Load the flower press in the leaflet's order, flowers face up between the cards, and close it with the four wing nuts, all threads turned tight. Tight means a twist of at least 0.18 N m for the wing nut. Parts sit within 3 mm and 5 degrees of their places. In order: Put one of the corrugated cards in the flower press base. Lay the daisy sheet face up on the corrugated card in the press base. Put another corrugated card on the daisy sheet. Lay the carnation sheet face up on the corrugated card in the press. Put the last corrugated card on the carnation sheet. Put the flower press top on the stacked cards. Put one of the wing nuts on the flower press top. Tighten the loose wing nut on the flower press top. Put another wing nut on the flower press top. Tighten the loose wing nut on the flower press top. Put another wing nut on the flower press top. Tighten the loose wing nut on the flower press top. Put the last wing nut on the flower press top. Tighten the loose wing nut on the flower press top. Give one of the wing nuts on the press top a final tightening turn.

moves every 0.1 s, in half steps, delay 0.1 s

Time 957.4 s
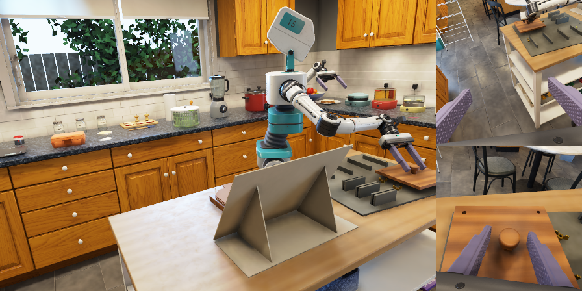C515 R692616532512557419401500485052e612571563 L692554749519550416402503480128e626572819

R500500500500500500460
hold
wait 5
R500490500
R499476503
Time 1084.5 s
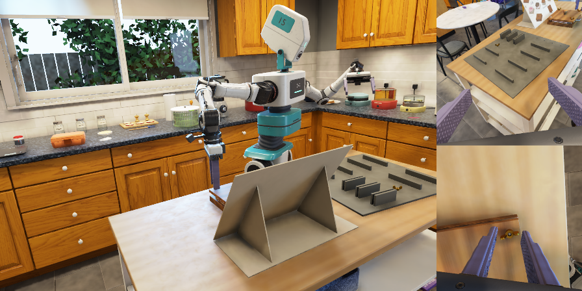C515 R489615517500600501460499591040e482527588 L697554675474550418405503532128e675571769

R500500500500382500500
R500500500500384500500
R500500500500410500460
R500500500500458500500
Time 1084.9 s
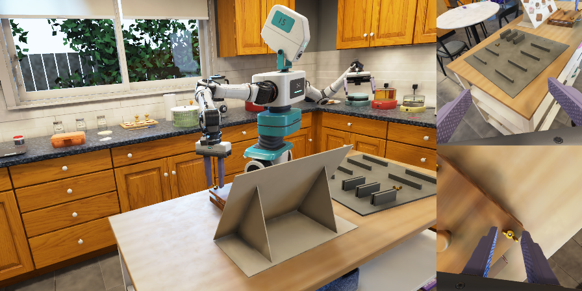C515 R489615517500600501408499539040e482529589 L697554675474550418405503532128e675571769

R500500500500490500500
hold
hold
hold
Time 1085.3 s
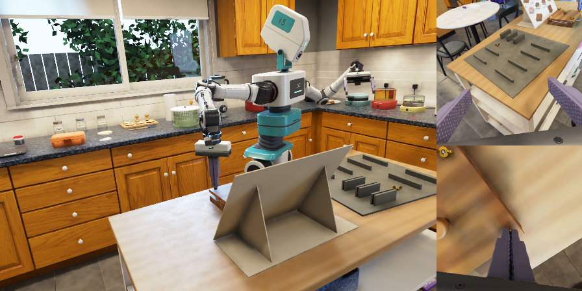C515 R488615517499600501404499529002e482529589 L697554675474550418405503532128e675571769

hold
hold
R502500499499526498500
R502500499499574498500
R502502499498606501500
